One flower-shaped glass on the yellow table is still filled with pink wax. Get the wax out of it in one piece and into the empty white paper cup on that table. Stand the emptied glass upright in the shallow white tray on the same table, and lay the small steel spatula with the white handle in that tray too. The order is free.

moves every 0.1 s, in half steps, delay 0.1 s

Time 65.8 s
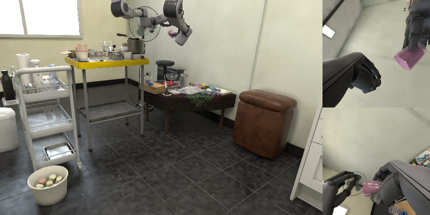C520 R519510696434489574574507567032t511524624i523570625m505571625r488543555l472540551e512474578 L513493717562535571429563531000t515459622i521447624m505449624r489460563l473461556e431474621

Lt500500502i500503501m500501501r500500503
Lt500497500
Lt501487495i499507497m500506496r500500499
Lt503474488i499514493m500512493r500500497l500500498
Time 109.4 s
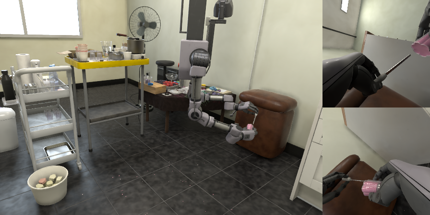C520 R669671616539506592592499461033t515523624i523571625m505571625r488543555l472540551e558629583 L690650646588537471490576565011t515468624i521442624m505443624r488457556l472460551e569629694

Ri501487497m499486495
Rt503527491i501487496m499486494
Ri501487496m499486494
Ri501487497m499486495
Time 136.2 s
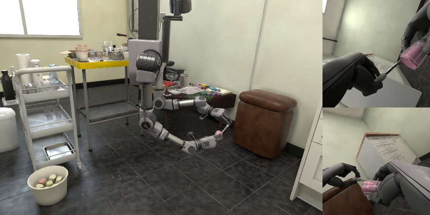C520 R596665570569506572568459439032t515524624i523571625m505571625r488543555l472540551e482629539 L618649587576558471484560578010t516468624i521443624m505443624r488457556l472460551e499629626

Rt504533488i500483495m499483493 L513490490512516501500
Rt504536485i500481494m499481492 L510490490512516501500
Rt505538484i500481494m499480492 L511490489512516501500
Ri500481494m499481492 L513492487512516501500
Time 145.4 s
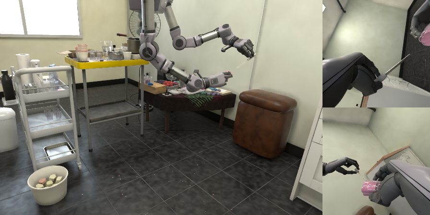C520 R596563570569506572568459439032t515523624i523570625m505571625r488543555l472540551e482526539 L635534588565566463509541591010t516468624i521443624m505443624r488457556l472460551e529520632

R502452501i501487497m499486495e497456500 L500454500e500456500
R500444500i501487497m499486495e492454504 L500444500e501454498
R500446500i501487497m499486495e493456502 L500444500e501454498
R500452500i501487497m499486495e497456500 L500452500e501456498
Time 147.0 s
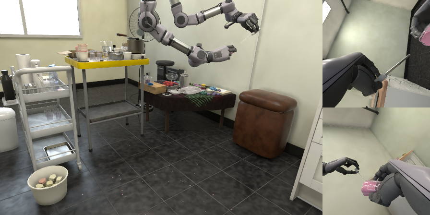C520 R596526570569506572568459439032t515523624i523570625m505571625r488543555l472540551e481492539 L636497588565566464509541591010t516468624i521443624m505443624r488457556l472460551e529486631

R500458500t504527491i501487497m499486495e501456498 L500458500e500456500
R501456498i501487497m499486495e500456500 L500456500e500456500
R501456498i501487497m499486495e500458500 L500456500e500456500
R500460500i501487497m499486495e503458500 L500460500e500458500
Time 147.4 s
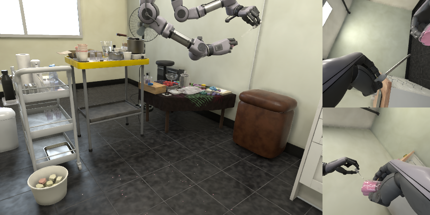C520 R596516570569506572568459439032t516523624i523570625m505571625r488543555l472540551e481480539 L636487588565566464509541591010t516468624i521443624m505443624r488457556l472460551e529474631

R500468500t503527491i501487497m499486495e508458496 L500470500m500513494e499458502
R500480500i501487497m499486495e508470496 L500482500e499470502
Ri501487497m499486495
Ri501487497m499486495 L500498500
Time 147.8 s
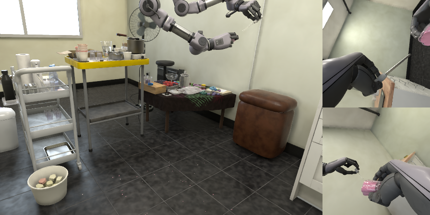C520 R596510570569506572568459439032t516523624i523571625m505571625r488543555l472540551e483474538 L636482588565566464509541591010t516468624i521443624m505443624r488457556l472460551e529468632

Ri501487497m499486495
Ri501487497m499486495
Ri501487497m499486495
Ri501487497m499486495
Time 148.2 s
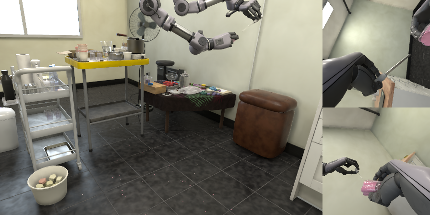C520 R596511570569506572568459439032t516523624i523571625m505571625r488543555l472540551e483474538 L636482588565566464509541591010t516468624i521443624m505443624r488457556l472460551e529468632

R500498500i501487497m499486495 B500501504
Rt502527492i501487497m499486495 B500501511
Ri501487497m499486495 B500502520
Ri501487497m499486495 B499503529
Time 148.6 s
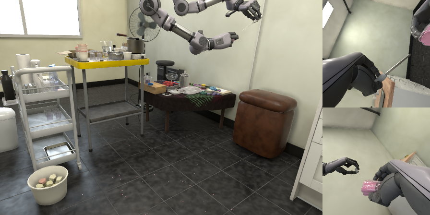C520 R596510573567506574569459440032t515523624i523570625m505571625r488543555l472540551e484474539 L636481591566566465507541591010t516468624i521443624m505443624r488457556l472460551e528468633

Rt503527491i501487497m499486495 B499505538
Ri501488497m499486495 B499505545
Ri501488497m499486495 B499506552
Ri501488497m499486495 B499506558
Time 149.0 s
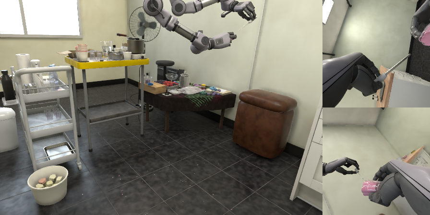C520 R597510585560506580574459447032t515523624i523570625m505571625r488543555l472540551e487474541 L634481608569566471498541591010t516468624i521443624m505443624r488457556l472460551e523468639

Ri501487497m499486495 B499507565
Ri501487497m499486495 B498508570
Ri501487497m499486495 B498509574
Ri501487497m499486495 B498509580
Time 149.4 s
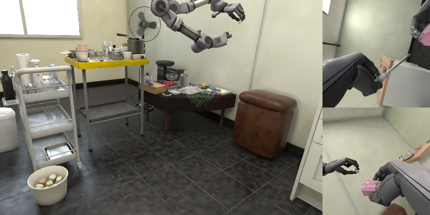C520 R594510610545506589582459461032t515523624i523570625m505571625r488543555l472540551e495474546 L627481638573566484482541589010t515468624i521443624m505443624r488457556l472460551e512468649

Ri501487497m499486495 B498509582
Ri501487497m499486495 B498510584
Ri501487497m499486495 B498510585
Ri501487497m499486495 B498510588
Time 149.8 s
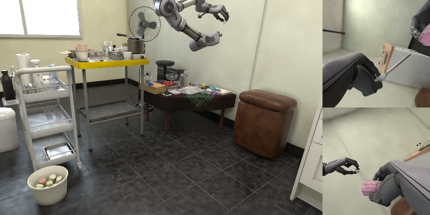C520 R584510640523506597589459482032t515523624i523570625m505571625r488543555l472540551e502474555 L609481675575566502461541582010t515468624i521443624m505443624r488457556l472460551e495468659

Ri501487497m499486495 B498509586
Ri501487497m499486495 B498509584
Ri501487497m499486495 B498510584
Ri501487497m499486495 B498510582
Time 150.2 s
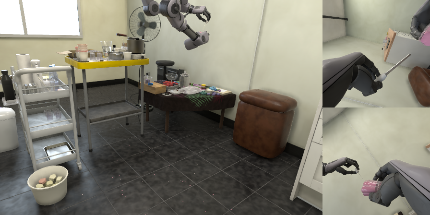C520 R566510668498506600591459504032t515523624i523570625m505571625r488543555l472540551e508474566 L582481708572566520442542570010t515468624i521443624m505443624r488457556l472460551e475468664

Ri501487497m499486495 B498509577
Ri501487497m499486495 B498508572
Ri501487497m499486495 B498507568
Ri501487497m499486495 B498507562
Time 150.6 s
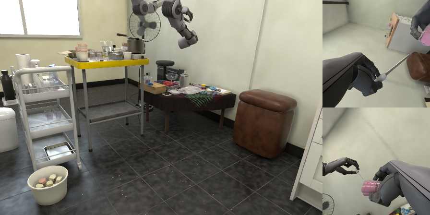C520 R542510691473506596587459527032t515523624i523570625m505571625r488543555l472540551e511474579 L546481734565566538426541554010t516468624i521443624m505443624r488457556l472460551e452468665

Ri501487497m499486495 B499506555
Ri501487497m499486495 B499505547
Ri501487497m499486495 B499505540
Ri501487497m499486495 B499504533
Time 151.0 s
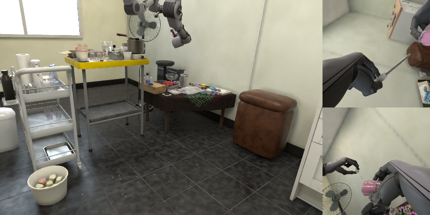C520 R526510701460506591582459539032t515523624i523570625m505571625r488543555l472540551e511474584 L524481745559566546420541543010t516468624i521443624m505443624r488457556l472460551e443468663

Ri501487497m499486495 B500503524
Ri501487497m499486495 B500502516
Ri501487497m499486495 B500501508
Ri501487497m499486495
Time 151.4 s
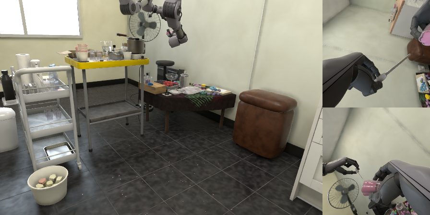C520 R516510706452506588579459545032t515523624i523570625m505571625r488543555l472540551e511474588 L511481749555566551416541536010t516468624i521443624m505443624r488457556l472460551e437468661

Ri501487497m499486495
Ri501487497m499486495
Ri501487497m499486495
Rt504527492i501487497m499486495
